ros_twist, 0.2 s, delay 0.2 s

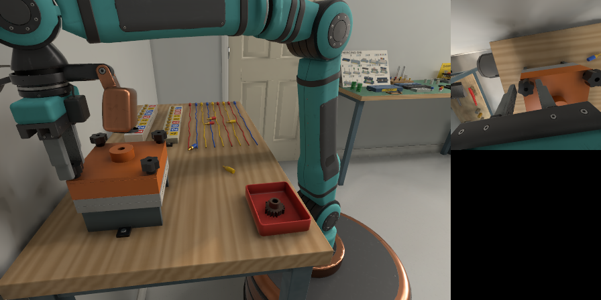R 584 420 145, 0 0 -100, 34 -94 0, 40. Camera 273 731 349, 14 -88 -45, -99 -15 -1

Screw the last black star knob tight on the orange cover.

twist: {linear: {x: 0.000, y: 0.000, z: 0.000}, angular: {x: 0.00, y: 0.00, z: 0.00}}
gripper: {position: 0.040}
